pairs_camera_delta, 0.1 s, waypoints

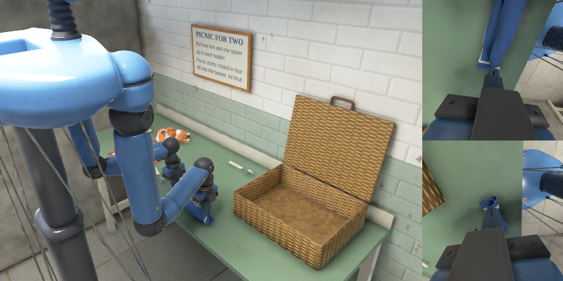R -20 297 1356, 4 88 47, -76 33 -56, 2. L -164 218 1517, 3 88 48, -75 34 -56, 2. Base. Camera 1772, -3 -88 -47

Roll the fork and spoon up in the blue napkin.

R: position x=+9 y=-6 z=+6 rotation rx=-0.1 ry=-0.1 rz=+0.2 grip=+2 | L: position x=+8 y=-6 z=+5 rotation rx=-0.9 ry=-0.1 rz=+0.3 grip=+2 | base forward=+0 left=+0 turn_left=+0.0
